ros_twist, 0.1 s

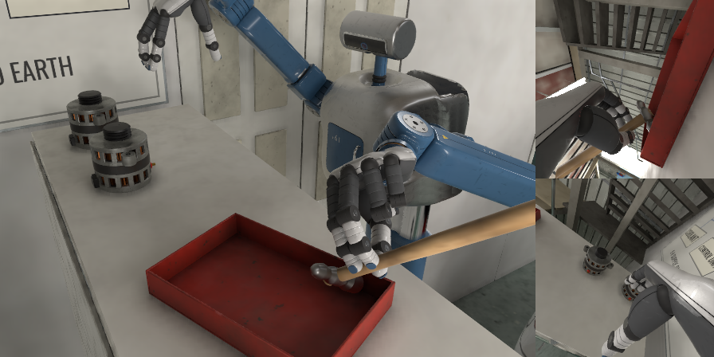R 696 4 206, 0 0 -100, 100 0 0, 136, tips 21 -16 175, 30 148 177, 6 149 178, -18 150 173, -40 147 146. L 725 718 92, 42 75 -52, -79 2 -61, 17, tips 22 -47 176, 33 -86 178, 8 -85 177, -15 -61 79, -31 -60 72. Camera 1103 1093 490, -45 -76 -47, -86 51 0

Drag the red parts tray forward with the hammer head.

right_twist: {linear: {x: 0.000, y: 0.000, z: 0.000}, angular: {x: 0.00, y: 0.00, z: 0.00}}
right_gripper: {position: 0.136}
right_thumb: {thumb_x: 0.000, thumb_y: 0.000, thumb_z: 0.000}
right_index: {index_x: 0.000, index_y: 0.000, index_z: 0.000}
right_middle: {middle_x: 0.000, middle_y: 0.000, middle_z: 0.000}
right_ring: {ring_x: 0.000, ring_y: 0.000, ring_z: 0.000}
right_little: {little_x: 0.000, little_y: 0.000, little_z: 0.000}
left_twist: {linear: {x: -0.152, y: 0.036, z: -0.001}, angular: {x: 0.00, y: 0.00, z: 0.00}}
left_gripper: {position: 0.002}
left_thumb: {thumb_x: 0.000, thumb_y: 0.000, thumb_z: 0.000}
left_index: {index_x: 0.000, index_y: 0.000, index_z: 0.000}
left_middle: {middle_x: 0.000, middle_y: 0.000, middle_z: 0.000}
left_ring: {ring_x: 0.000, ring_y: 0.000, ring_z: 0.000}
left_little: {little_x: 0.000, little_y: 0.000, little_z: 0.000}
